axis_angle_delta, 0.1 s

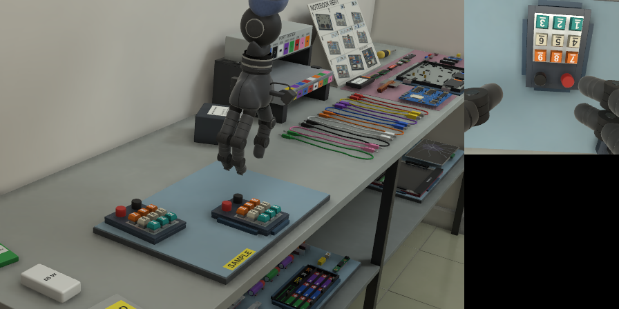R 634 80 138, 2 1 -100, 2 100 1, 74, tips 0 -51 176, 15 46 177, -15 46 176. Base. Camera 38 1236 654, 44 -82 -37, -86 -50 7

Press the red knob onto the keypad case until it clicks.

position: -1.1 -4.5 3.1; rotation: -0.46 0.89 -0.06 0.6; gripper: 7.1; thumb: 0.0 0.4 -0.1; index: 0.0 0.0 0.0; middle: 0.0 0.0 0.0
base: 0.0 0.0 0.1
